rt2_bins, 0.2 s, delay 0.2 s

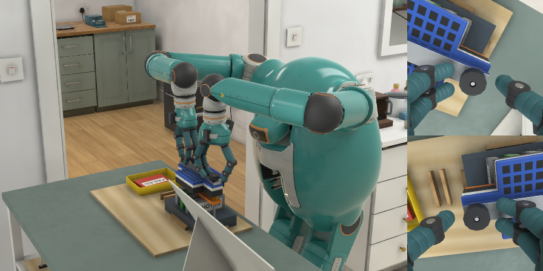R 412 -37 174, 0 0 -100, 11 99 0, 42, tips 0 -30 145, 12 29 147, -12 29 147. L 413 122 173, -1 0 -100, -37 93 0, 41, tips 0 30 145, 12 -29 147, -12 -29 146. Base. Camera 1219 1401 797, -49 -81 -32, -86 52 0

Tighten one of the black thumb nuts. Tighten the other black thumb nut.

0 128 128 128 128 128 215 170 128 128 128 128 128 128 128 128 128 127 127 128 129 127 216 172 128 128 128 128 128 128 128 128 128 128 128 128
